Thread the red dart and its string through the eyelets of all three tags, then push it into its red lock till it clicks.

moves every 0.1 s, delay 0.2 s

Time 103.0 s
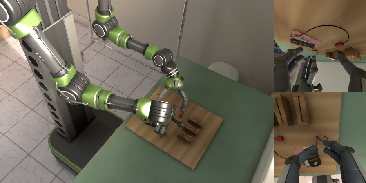C551 R530747396500600500445500417014t500483645i512515646m488515647e439694411 L541746425487567427599510492090t500554646i512447647m488447647e461701518

hold
R499500499
hold
hold
R499499500
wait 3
Re501505500 Le500505500
Re501510500 Le500511500
Re502515500 Le500516500
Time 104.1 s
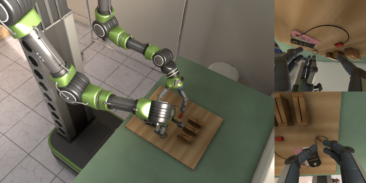C551 R530748396500600500445500417014t500483645i512515646m488515647e439694411 L541746425487567427599510492090t500554646i512447647m488447647e461702518

Re502516499 Le500517500
R499499500e502514499 L499499500e500515500
hold
hold
hold
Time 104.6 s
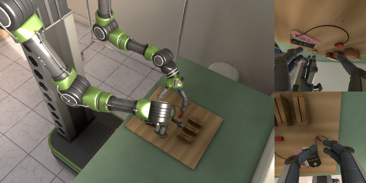C551 R530748396500600500445500417014t500483645i512515646m488515647e439700411 L541747425488567427599510492090t500554646i512447647m488447647e461707519

hold
hold
Rt500493502i500507502m500507502
Rt500475505i500525505m500525505
Rt500455504i500540504m500541504
Rt500452499i500551498m500551498
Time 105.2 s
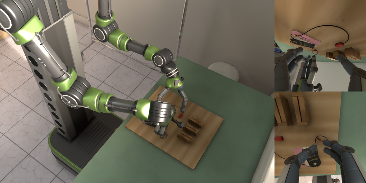C551 R530748396500600500445500417028t500476648i512522649m488522649e439700411 L541746425488567427599510492090t500554646i512447647m488447647e461707519

Rt500465495m500538495
Rt500480495i500523495m500523495
Rt500491497
hold
Rt500503500i500498500m500497500
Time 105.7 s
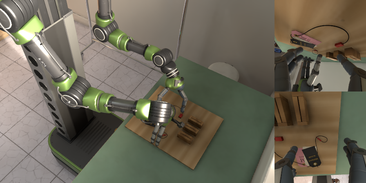C551 R530748396500600500445500417126t500426646i512573647m488573647e439700411 L541747425488567427599510492090t500554646i512447647m488447647e461708519

Rt500512500i500489500m500489500 L499502501
R499500500i500489500m500489500 L500505501
R499501500t500510499i500490499m500490499 L500509501
R499502500t500510499i500490499m500490499 L500510501
R499502500t500511500i500489500m500489500 L500510500
R499502500t500512500i500488500m500488500 L499509500
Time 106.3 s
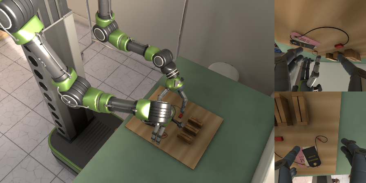C551 R530748396500600500445500417105t500438646i512561647m488560647e439700411 L541748425487567427599510492090t500554646i512447647m488447647e461708518

R499502500500499500500t500512499i500488499m500488499 L499508500
R499503500t500512495i500489496m500489496 L499507500
R499503500t500512490i500488490m500488490 L499507501
Rt500513485i500487485m500487485 L499506501
R499502500t500512488i500488488m500489488 L499506501
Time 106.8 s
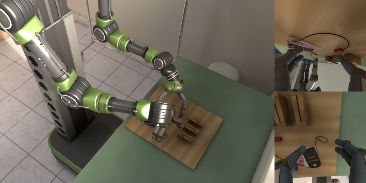C551 R530749396500600500445500416069t500457643i512543645m488543645e439700411 L541752425487567427599510492090t500554646i512447647m488447647e461708518

R499502500t500511493i500489493m500490493 L499507500
R499503500t500510497i500490497m500490497 L499507500500500501500
R500503500t500512499i500489499m500489499
R500503500t500512500i500488500m500488500
R500502500500499500500t500504498i500497499m500497499
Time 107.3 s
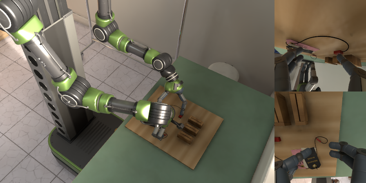C551 R530750396500600500445500416034t500474630i512525631m488526631e439700411 L541753425489566426599509492089t500553646i512447647m488447647e461707518

Rt500502500i500498500m500498500 Lt500502500
Rt500503499i500498499m500498499
Rt500510496i500492497m500493497 Lt500502500
Rt500501500i500499500m500499500 L497505502
Rt500505498i500495499m500495499 Lt500501500
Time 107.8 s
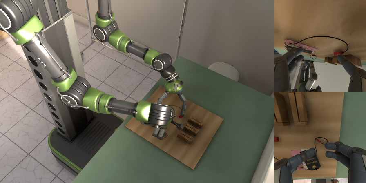C551 R530751396500600500446500416020t500482629i512518630m488519630e439700410 L542753425489566426599508492090t500554645i512447647m488447647e461708518

Rt500497503i500501502m500500502
Rt500498502 Lt500499500
hold
hold
R499507500
R499514500 Lt500499500
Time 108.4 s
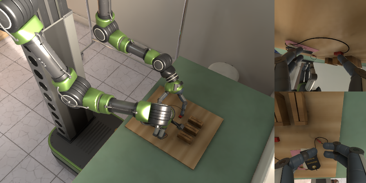C551 R530751396500600500446500416013t500484629i512515631m488515631e439700410 L542754425488566426599509492091t500555645i512447647m488447647e461708518

R499520500499499500500
R499520500 Lt500498500
R499518501
R499514501
R500509501
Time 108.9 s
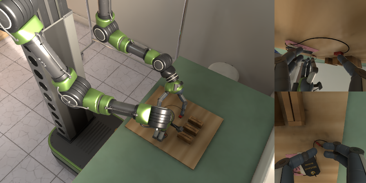C551 R530758396500600499447499415013t500484629i512515631m488515631e439700411 L542754425488566426599509492091t500555645i512447647m488447647e461708518

R499506500 Lt500498501
hold
hold
Rt500499501 Lt500497501
Rt500503501i500496500m500496500
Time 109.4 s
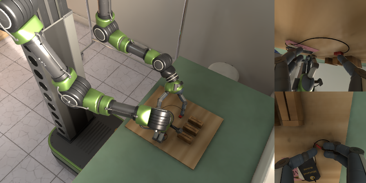C551 R530760396500600499447500415013t500485628i512515631m488515631e439700411 L542754425488566426599509492091t500555646i512447647m488447647e461708518

R499502500i500495500m500495500
Rt500504501i500495500m500495500
Rt500504501i500495500m500495500 Lt500497500
Rt500504501i500495500m500495500
Rt500504501i500495500m500495500
Rt500504501i500495500m500495500
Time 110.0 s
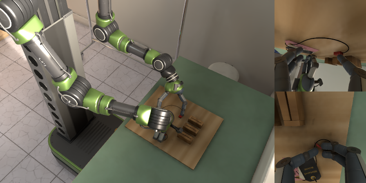C551 R530760396500600499447500415005t500488629i512510631m488510631e439700411 L542754425488566426599509492090t500554646i512447647m488447647e461708518

Rt500505501i500495500m500495500 Lt500497500
Rt500505500i500495500m500495500
Rt500500499i500499499m500499499
Rt500501498i500498497m500499498
Rt500502498i500498497m500499498
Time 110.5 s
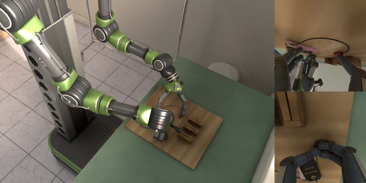C551 R530760396500600499447500415000t500492630i512504632m488503631e439700411 L542754425488566426599509492090t500554645i512447647m488447647e461708518

Ri500498499
hold
Ri500498499
hold
hold
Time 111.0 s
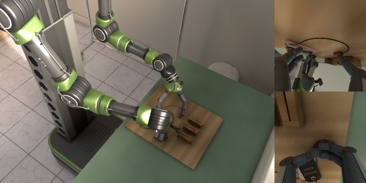C551 R530760396500600499447500415000t500493628i512503630m488503630e439700411 L542754425488566426599509492090t500554645i512447647m488447647e461708518

Lt500497501
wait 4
R498500500
R498498500
R496497499499500503500
R494497498498500506500
R493496498497500508500
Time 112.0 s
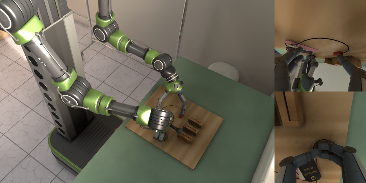C551 R530760396500600499447499415000t500493628i512503630m488503630e439700411 L542754425488566426599509492090t500554646i512447647m488447647e461708518

R493495498497499509500 Lt500497500
R494491499498495504500
R496487499501490498500
R498485500503487493500
R499485500504486492500
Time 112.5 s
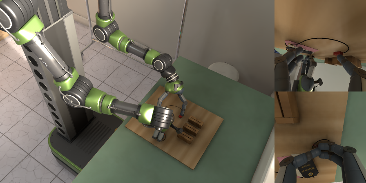C551 R528758395492600496450492414000t500493628i512504630m488503630e441699410 L542754425488566426599509492090t500554645i512447647m488447647e461708518

R499489500503490494500
R499493500501494496500
hold
hold
hold
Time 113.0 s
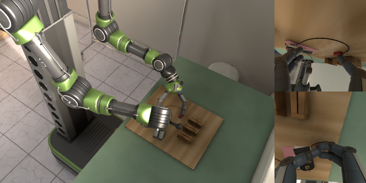C551 R528754395500600499462499408000t500493628i512504630m488503630e440700410 L542754425488566426599509492090t500554645i512447647m488447647e461708518

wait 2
R500499500498495503500
R500498499496489505500
R500496497493482508500 Lt500497501
R499495496490477511500
R499495496488473513500
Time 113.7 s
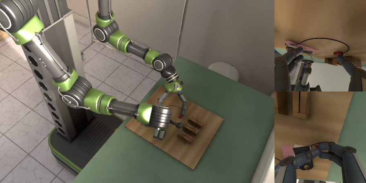C551 R528753395498600496468496405000t500493628i512504630m488503630e443698410 L542754425488567426599509492090t500554645i512447647m488447647e461708518

R499495496488472513500
R499495496489475512500
R499496497491479510500
hold
R499498499497493504500 Lt500498500
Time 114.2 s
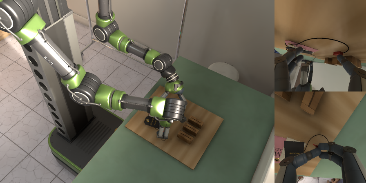C551 R527752393487597480501480402000t500493628i512504630m488503630e451694410 L542754425488566426599509492090t500554646i512447647m488447647e461708518

hold
hold
hold
hold
hold
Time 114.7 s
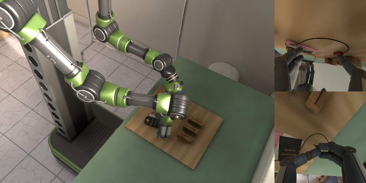C551 R527751392483595474514476404000t500493628i512504630m488503630e455692411 L542754425488566426599509492090t500554646i512447647m488447647e461708518

R504500507503501497500 L497503501
R511501513506502494500 L497504501
R518503522510503491500 L497505502
R523505528513503489500
R526507530514503488500 L497506502
R527508530513503489500 L496506502
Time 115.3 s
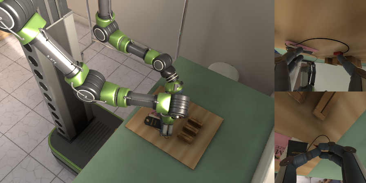C551 R532752398490598482510483402000t500493628i512504630m488503630e455692411 L542754425488566426599509492090t500554645i512447647m488447647e461708518

R527510528511503490500
R525511527509503492500
R522511523507502494500
R519510520
R514508516
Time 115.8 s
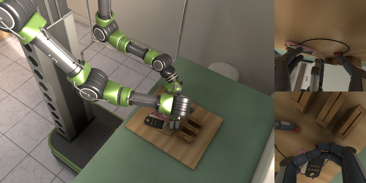C551 R543756409502600497505496400000t500493628i512504630m488503630e458690412 L542754425489566426599508492090t500554645i512447647m488447647e461707518

R510506512
R506504507
hold
hold
Lt500497501
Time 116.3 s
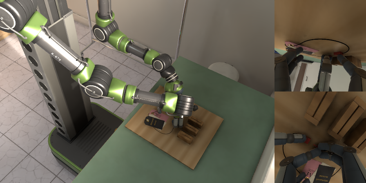C551 R547759413503600498504498400000t500493628i512504630m488503630e462687412 L542754425489566426599508492090t500555645i512447647m488447647e461707519

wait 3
R499500502498501503500t500503499i500496498m500498499
R500500503497502505500m500497499
R501500504496503507500t500504498 Lt500496501
R501501504496503507500
Ri500495497
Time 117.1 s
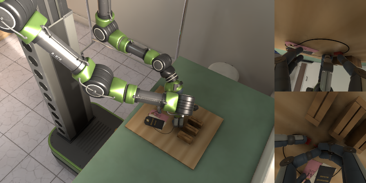C551 R547759414502600497504497400000t500493628i512504631m488502630e464686413 L541754425489566426599508492091t500555646i512447647m488447647e461707519

R499500502498502503500 Lt500496500
R499499501499501501500
R499499500
hold
hold
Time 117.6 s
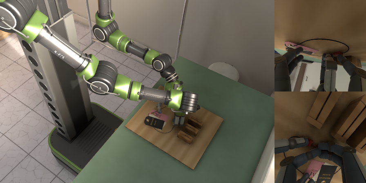C551 R548760415495600493501493400000t500493628i512504631m488502630e467683414 L542754425489566426599508492090t500554645i512447647m488447647e461707519

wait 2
R500499501
R501499502
R501499503
R501499503
R501500503
hold
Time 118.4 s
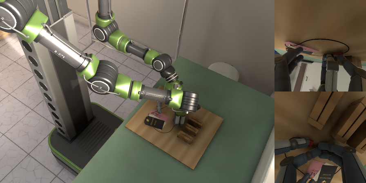C551 R548759415495600493501493400000t500493628i512504631m488502630e468682414 L542754425489566426599508492090t500554645i512447647m488447647e461707519

hold
hold
hold
hold
Lt500499501
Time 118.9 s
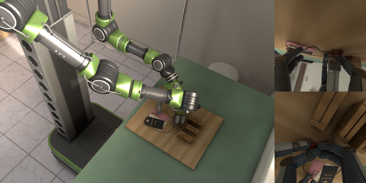C551 R548759416495600493501493400000t500493628i512504631m488502630e468682414 L541754425489566426599508492088t500552645i512447647m488447647e460707519

Lt500500501
R499499500 Lt500501501
hold
Lt500502500
Lt500503500
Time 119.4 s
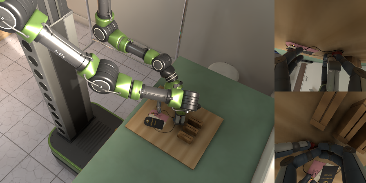C551 R548759416495600493501493400000t500493628i512504631m488502630e468682414 L541754425489566426599508492087t500551646i512447647m488447647e460707519

hold
Lt500503500
Lt500503500
R499500499 Lt500504500
R498500498
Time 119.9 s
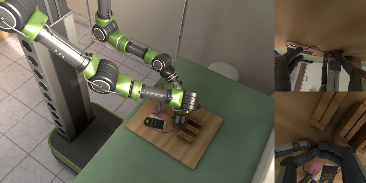C551 R548759416495600493501493400000t500493628i512504631m488502630e468682414 L541754425489566426599508492088t500553646i512447647m488447647e460707519

R497500498
R496499498 Lt500504499
R495499499
R496499500
hold
hold
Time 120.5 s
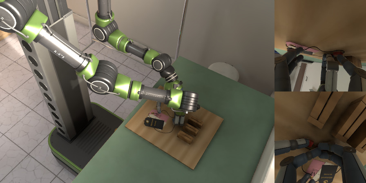C551 R547759415495600493501493400000t500493628i512504631m488502630e467683414 L541754425489566426599508492090t500554645i512447647m488447647e460707519

hold
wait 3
Lt500501501
hold
hold
hold
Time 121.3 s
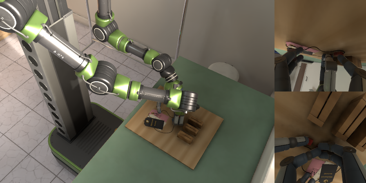C551 R547759415495600493501493400000t500493628i512504631m488502630e467683414 L541754425489566426599508492091t500555645i512447647m488447647e460707519

hold
R500501500 Lt500501500
Lt500500501
R501502501 Lt500499500
R501502501
R501502501
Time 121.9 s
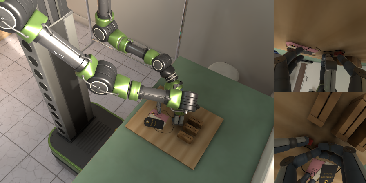C551 R547760415495600493501493400000t500493628i512504631m488502630e467683414 L541754425489566426599508492091t500555646i512447647m488447647e460707519

R501502501
hold
hold
hold
hold
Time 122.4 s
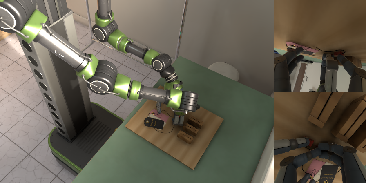C551 R547760415495600493501493400000t500494628i512504631m488502630e468682414 L541754425489566426599508492091t500555645i512447647m488447647e460707519

hold
hold
R502501502
R503501503 Lt500499501
R504501504
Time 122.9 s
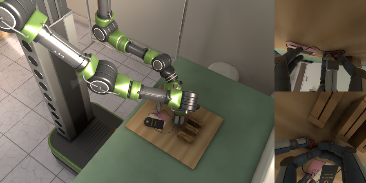C551 R547760416495600493501493400000t500494628i512504631m488502630e468682414 L541754425489566426599508492090t500554645i512447647m488447647e460707519

hold
R502501504
hold
hold
R500501501t500503499i500494496
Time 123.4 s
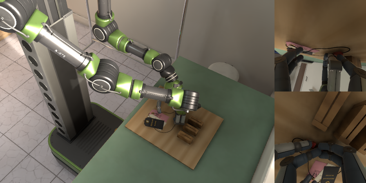C551 R549760417495600493501493400000t500494628i512504631m488502630e469681414 L541754425489566426599508492090t500554646i512447647m488447647e460707519

hold
Lt500499500
hold
hold
Lt500499500
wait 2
R498501498
R497501496
R495501494
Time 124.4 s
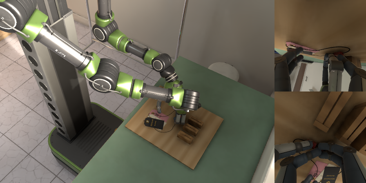C551 R549760417495600493501493400000t500494628i512504631m488502630e469681415 L541754426489566426599508493090t500555645i512447647m488447647e460707519

R493501492
R491501491
R491501492t500502500i500495497
R493501494t500501500i500498499m500499500
Rt500499500i500501500m500501500
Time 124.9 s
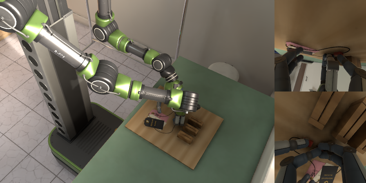C551 R547760415495600493501493400000t500494628i512504631m488502630e467683414 L541754426489566426599508492090t500554645i512447647m488447647e460707519

Rt500498500i500503500m500502500
Rt500496500i500504500m500504500
Rt500495500i500505500m500505500
Rt500489501i500511500m500511500 Lt500499501
Rt500488502i500512500
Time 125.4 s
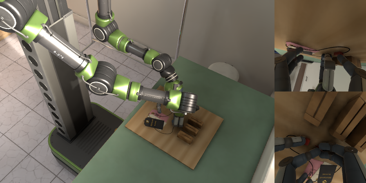C551 R547760414495600493501493400000t500491627i512507630m488505630e466683413 L541754426489566426599508492090t500554645i512447647m488447647e460707519

Rt500488502i500508500
Rt500490503i500502501m500504501
Lt500498501
Rt500494503
Rt500495504i500499500
